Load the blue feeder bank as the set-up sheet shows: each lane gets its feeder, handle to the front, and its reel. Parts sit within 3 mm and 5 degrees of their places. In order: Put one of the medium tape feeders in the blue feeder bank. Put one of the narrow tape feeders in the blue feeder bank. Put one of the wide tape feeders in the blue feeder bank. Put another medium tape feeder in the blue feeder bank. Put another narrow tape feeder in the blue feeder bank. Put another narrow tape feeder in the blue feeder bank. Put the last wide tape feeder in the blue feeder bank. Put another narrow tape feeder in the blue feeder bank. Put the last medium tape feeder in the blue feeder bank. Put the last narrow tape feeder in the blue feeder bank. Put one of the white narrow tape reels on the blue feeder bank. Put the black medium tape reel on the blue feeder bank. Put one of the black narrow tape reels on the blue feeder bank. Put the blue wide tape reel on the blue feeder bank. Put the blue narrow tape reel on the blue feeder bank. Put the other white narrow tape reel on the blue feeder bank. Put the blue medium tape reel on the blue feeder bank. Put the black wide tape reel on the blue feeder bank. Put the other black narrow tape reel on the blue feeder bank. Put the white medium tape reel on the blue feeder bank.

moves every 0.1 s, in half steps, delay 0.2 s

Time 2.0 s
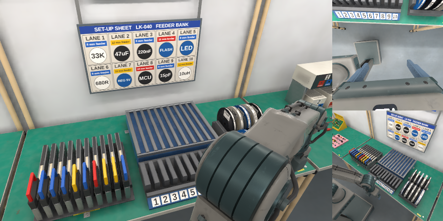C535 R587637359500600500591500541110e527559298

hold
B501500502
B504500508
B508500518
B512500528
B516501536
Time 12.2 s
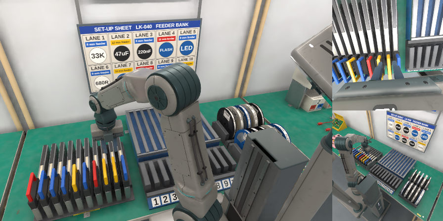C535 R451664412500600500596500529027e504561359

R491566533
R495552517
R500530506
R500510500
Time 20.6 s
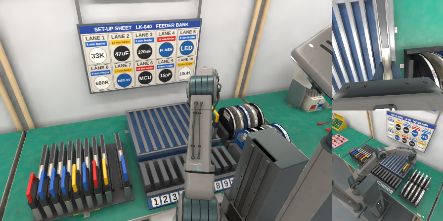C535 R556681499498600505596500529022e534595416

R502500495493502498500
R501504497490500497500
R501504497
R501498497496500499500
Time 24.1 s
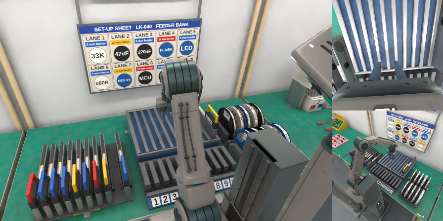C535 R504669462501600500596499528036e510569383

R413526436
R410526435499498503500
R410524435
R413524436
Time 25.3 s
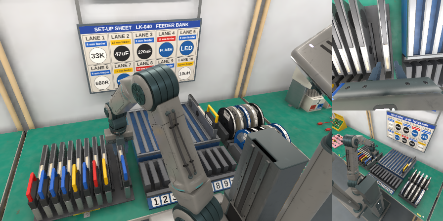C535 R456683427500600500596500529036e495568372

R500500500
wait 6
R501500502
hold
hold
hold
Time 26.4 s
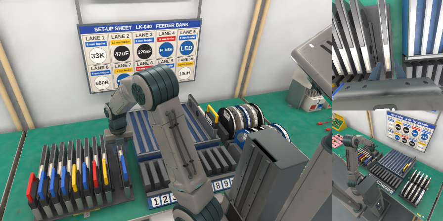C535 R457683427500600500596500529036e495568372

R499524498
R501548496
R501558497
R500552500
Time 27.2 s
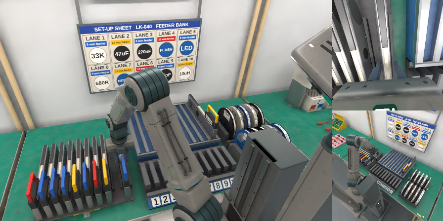C535 R457698427500600500596500529036e489573379

R500500500
R500498500500500500464
R500500500
R500500500
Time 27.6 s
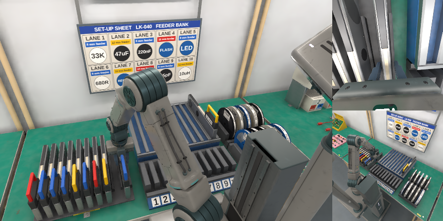C535 R457699427500600500596500529028e489574379

hold
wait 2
R500464500
R503426501
R509394507
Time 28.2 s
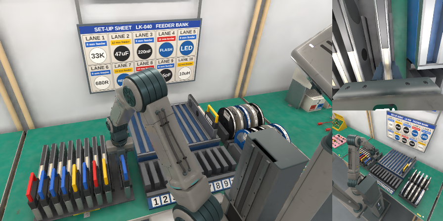C535 R457698427500600499596500529022e490573378

R521384516
R538398535
R561420550
R576444562
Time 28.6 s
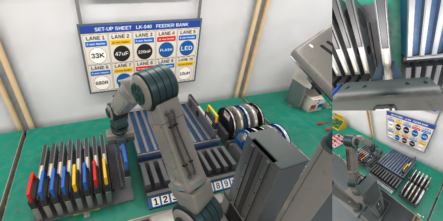C535 R460678429500600499596500529022e499566370

R582460566e536496517
R584474567502502499500
R587480568
R586484567
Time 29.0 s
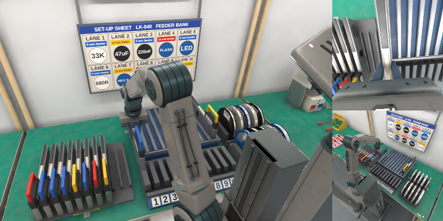C535 R476668442500600499596500529022e506565373

R589484568
R587484568
R587486568
R587486568
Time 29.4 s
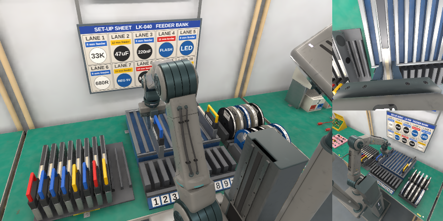C535 R495666457500600500596500529022e510568381

R588484566
R588484566503500501500
R587484568504500501500
R587484568504502501500
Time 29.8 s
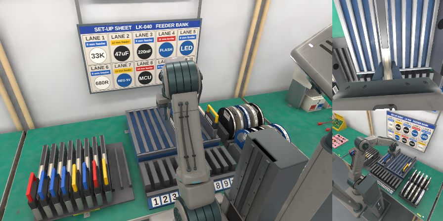C535 R513664471500600500596500529022e515572391

R585484569504502501500
R586486567504500501500
R583486563504500501500
R569486554504500501500
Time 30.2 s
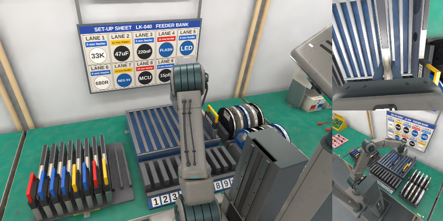C535 R532662486499600502596500529022e521580402

R551486541504500501500
R527488522504502501500
hold
hold
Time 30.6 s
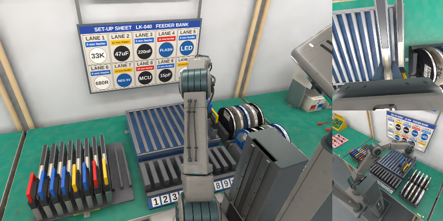C535 R546661497498600505596500529022e527586409

hold
hold
hold
hold
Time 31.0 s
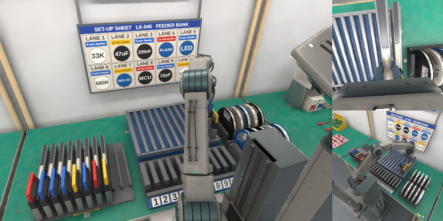C535 R546661497498600506596500528022e527586409

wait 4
R501522497499498498500
R501550497e507512514
R499566498
R501558497498500501500
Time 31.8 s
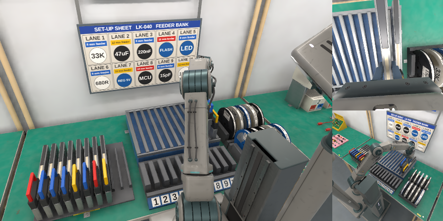C535 R546667497499600506596500529022e528587410

R501550496
R501540497
R503522490
R503506486497500499500
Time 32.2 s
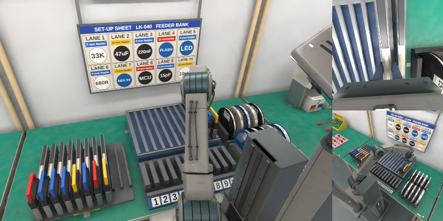C535 R546680497498600505596500529022e528591413

R503496490495500498500
R502502493492500496500
R502504495490500497500
R501504496493500498500
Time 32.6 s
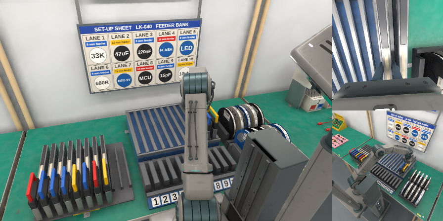C535 R546682496499600503596500529022e528592414

hold
R501496496497500499500
R502496495
hold
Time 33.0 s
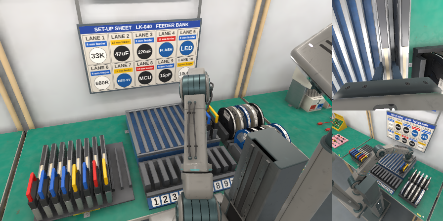C535 R546683496500600500596500529022e527594416

R502502495498500501510
R502500495500500500505
R501498496
hold
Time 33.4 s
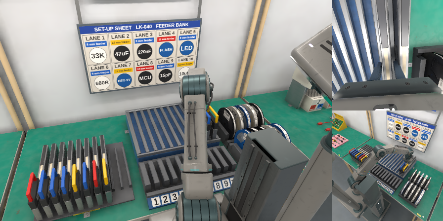C535 R546683496500600500596500529026e528594415

hold
R500500500
hold
hold
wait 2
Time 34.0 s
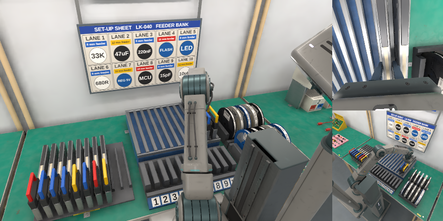C535 R546683496500600500596500529027e527594415

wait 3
R501464502
R499428503
R497402499
R493400494
R472414482
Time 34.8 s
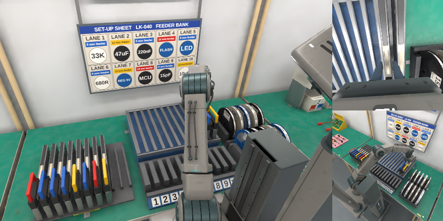C535 R546670496500600500596500529027e527590413

R446438464
R424472449
R415500442
R412518440
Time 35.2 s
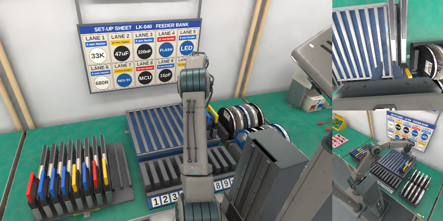C535 R536657489500600500596500529027e522581404

R412522440
R412522440
R412522440
R412522440
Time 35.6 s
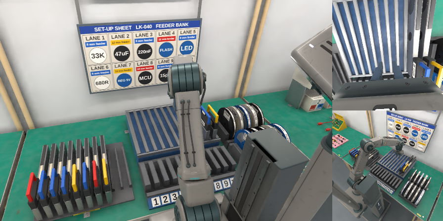C535 R517661477500600500596500529027e515574393

R414522440
R414522440
R412520440
R412520440
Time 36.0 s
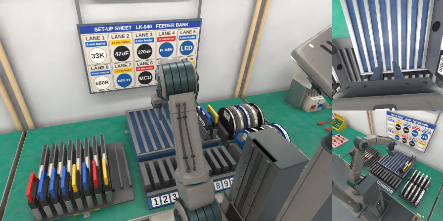C535 R498666464500600500596500529027e509570385

R412522440
R413522442
R413522442e479498482
R414522440
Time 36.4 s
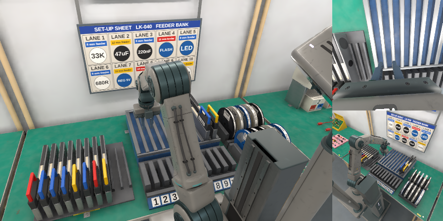C535 R479671452501600500596499529027e503568379

R414522440
R412522440
R412522440
R412522440
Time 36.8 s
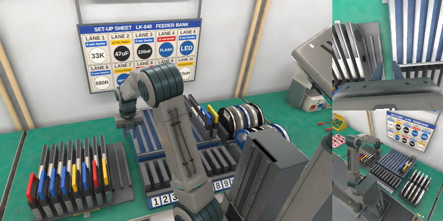C535 R461675439501600500596499529027e497569375

R412522440
R415522442
R418520445
R432516453
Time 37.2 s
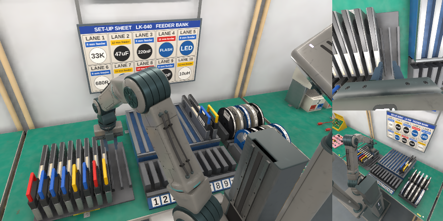C535 R442680427501600500596499529027e488571372

R446512464
R472508481
hold
hold
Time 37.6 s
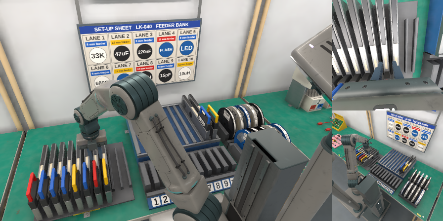C535 R430683419501600500596499529027e482573370

hold
hold
hold
hold
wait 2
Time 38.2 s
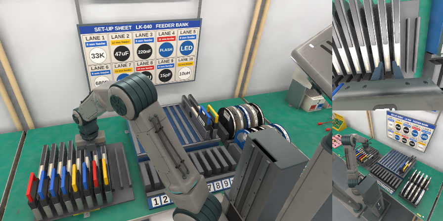C535 R430683419501600500596499529027e482573370

R499522498499502503500
R497546499
R498556501
R500552500
R502544499
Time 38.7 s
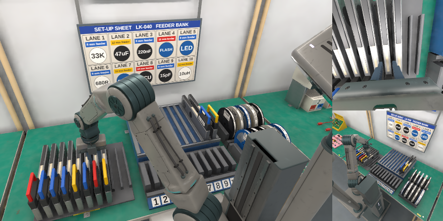C535 R430691419500600499596501528027e479576372

R500536500
R500522500
hold
hold
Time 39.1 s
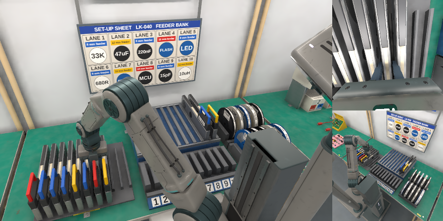C535 R430698419500600499596500528027e476579374

R500500500500500500473
hold
hold
hold
